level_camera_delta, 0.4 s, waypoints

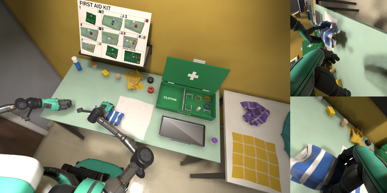R -220 924 386, 0 100 0, 22 0 98, 59, tips 17 -2 124, 21 71 126, 4 71 126, -13 71 122, -28 89 109. L -506 895 434, 16 70 70, -93 -12 34, 83, tips 15 3 125, 21 -96 126, 4 -96 125, -13 -96 122, -28 -96 107. Base. Camera 1019, 5 87 48, 100 -5 0

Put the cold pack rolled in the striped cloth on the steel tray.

R502500500499501502486t500537498i499482495m501486495r500494499l500501500 L502500500500500500499t500500500i500501500m500500500r500500500l500498500 B512387502
